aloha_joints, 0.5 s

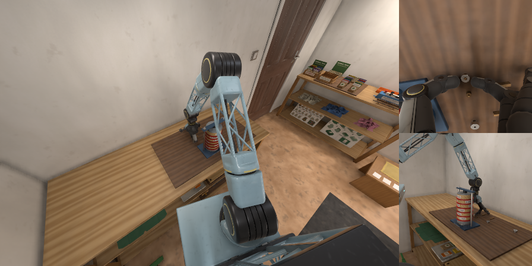R joints 6 48 11 104 -16 30 10, 716 25 23, 0 0 -100, 100 8 0, 21, tips 0 -24 158, 30 125 157, 0 21 160, -30 122 159. Torso joints 515. Head -17 48. Camera 16 180 885, 64 -20 -74, -29 -96 0
[0.102, 0.833, 0.184, 1.813, -0.278, 0.518, 0.182, 0.14, 0.000, -0.024, 0.158, 0.030, 0.125, 0.157, 0.000, 0.021, 0.160, -0.030, 0.122, 0.159, 0.515, -0.297, 0.838]

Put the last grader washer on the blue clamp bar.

[0.102, 0.832, 0.184, 1.814, -0.278, 0.517, 0.182, 0.07, 0.000, -0.018, 0.158, 0.030, 0.126, 0.156, 0.000, 0.014, 0.160, -0.030, 0.125, 0.157, 0.515, -0.298, 0.838]
